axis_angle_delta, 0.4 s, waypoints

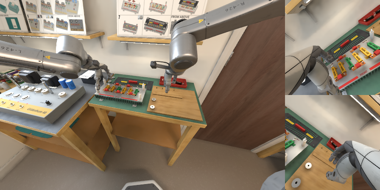R 533 -168 123, 0 0 -100, 95 -31 0, 32, tips 15 27 134, 26 75 135, 7 75 135, -11 44 71. L 626 175 114, 0 0 -100, -95 31 0, 97, tips 9 6 133, 25 -107 136, 7 -106 135, -11 -44 71. Base. Head -5 41. Camera 139 -6 421, 75 -6 -65, -8 -100 0

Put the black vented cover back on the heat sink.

right position: 0.0 -0.1 0.0; gripper: 3.2; thumb: 0.0 0.0 0.0; index: 0.0 0.0 0.0; middle: 0.0 0.1 0.0; ring: 0.0 0.0 0.0
left position: 5.6 -7.2 1.3; rotation: 0.93 -0.35 -0.05 0.1; gripper: 6.8; thumb: 0.3 -1.7 0.0; index: 0.0 1.1 -0.1; middle: 0.0 1.7 0.0; ring: 0.0 0.0 0.0
base: 0.0 0.0 0.0
